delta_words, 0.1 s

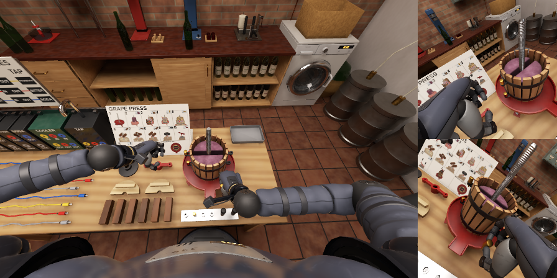R 55 648 212, -11 99 3, -13 -4 99, 4, tips 18 33 106, 18 59 108, 7 45 65, -10 42 58, -22 41 52. L -189 563 289, 30 95 -7, -23 0 -97, 13, tips 17 -27 106, 17 -67 108, 6 -44 74, -10 -40 66, -22 -39 60. Base. Head 0 55. Camera 831, 0 82 57, 100 0 0

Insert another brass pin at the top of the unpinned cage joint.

R right 31 up 30 away 35 tipaway 0 close 4t500503499i501497498m500500500r500500500l500500500 L right 0 open 1t500500500i500500500m500500500r500500500l500501499 B500500500
